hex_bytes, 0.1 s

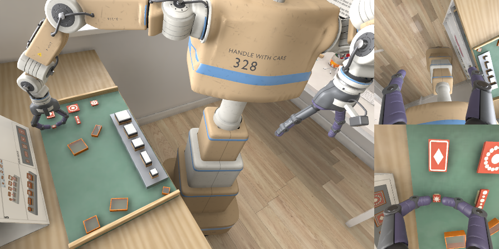R -428 750 596, 0 100 0, 86 0 52, 18, tips 0 -18 130, 0 17 130. L 362 381 362, 0 100 0, -100 0 -10, 126, tips 0 75 146, 0 -74 147. Base. Camera 767, 11 74 67, 99 -15 0

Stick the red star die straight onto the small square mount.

800800800800800800DCB8008287FF8007DE7FF800800800800800800000800800800800800800800800800
